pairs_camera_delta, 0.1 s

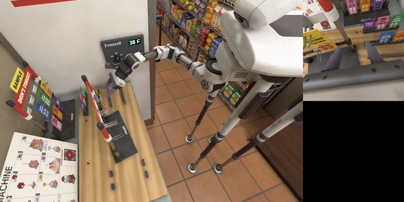R -254 -56 791, -69 66 31, -42 -71 57, 60. Base. Camera 1683, -1 -63 -78

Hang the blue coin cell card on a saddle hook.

position x=-27 y=-12 z=+46 rotation rx=+0.0 ry=+1.2 rz=+1.5 | base forward=+0 left=+0 turn_left=+0.0
